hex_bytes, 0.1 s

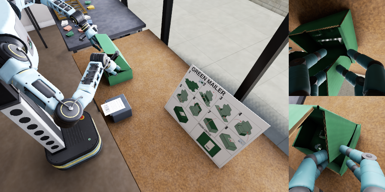R -188 711 770, 13 78 61, 72 35 -60, 0, tips 17 -4 129, 19 11 129, -19 28 131, -19 -28 131. L -292 712 978, 57 78 -26, -4 34 94, 41, tips 18 28 131, 19 -28 131, -19 -10 130, -19 5 128. Base. Camera 1629, 0 79 61, 100 1 0

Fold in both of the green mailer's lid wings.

79782282E8068517A5FFF80080080080080080080080080080080080085E81382B7E37B2869A20800800800800800800800800800800800800800800800
